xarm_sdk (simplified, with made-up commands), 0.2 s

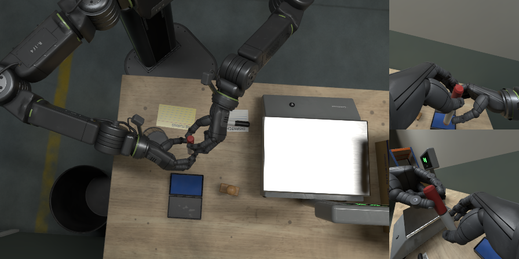R 496 -274 225, 25 81 -52, 97 -21 14, 29, tips 12 18 105, 18 61 105, 3 60 105, -11 61 102, -23 62 92. L 490 -263 285, -25 -80 -54, -92 37 -14, 14, tips 12 -24 104, 19 -49 105, 5 -53 105, -8 -35 47, -18 -35 43. Camera 565 -316 1052, -12 10 -99, 66 75 0
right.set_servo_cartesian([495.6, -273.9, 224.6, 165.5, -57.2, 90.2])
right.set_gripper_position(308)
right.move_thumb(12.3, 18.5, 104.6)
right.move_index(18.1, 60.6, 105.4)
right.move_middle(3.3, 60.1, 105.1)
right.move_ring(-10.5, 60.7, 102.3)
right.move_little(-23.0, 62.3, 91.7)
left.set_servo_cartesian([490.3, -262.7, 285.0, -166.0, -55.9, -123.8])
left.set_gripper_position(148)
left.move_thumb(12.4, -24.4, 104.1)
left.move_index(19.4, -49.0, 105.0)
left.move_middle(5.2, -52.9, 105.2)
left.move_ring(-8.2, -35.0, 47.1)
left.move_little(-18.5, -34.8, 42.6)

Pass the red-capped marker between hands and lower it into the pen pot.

right.set_servo_cartesian([495.4, -274.7, 225.1, 165.6, -57.2, 90.1])
right.set_gripper_position(338)
right.move_thumb(12.4, 15.7, 104.6)
right.move_index(18.0, 63.2, 105.4)
right.move_middle(3.3, 63.0, 105.1)
right.move_ring(-10.5, 63.4, 102.3)
right.move_little(-23.0, 65.1, 91.7)
left.set_servo_cartesian([490.3, -262.7, 285.1, -166.0, -55.9, -123.8])
left.set_gripper_position(0)
left.move_thumb(12.8, -31.7, 102.3)
left.move_index(19.4, -46.4, 103.8)
left.move_middle(5.0, -47.3, 103.2)
left.move_ring(-8.3, -34.4, 47.5)
left.move_little(-18.2, -34.9, 42.4)
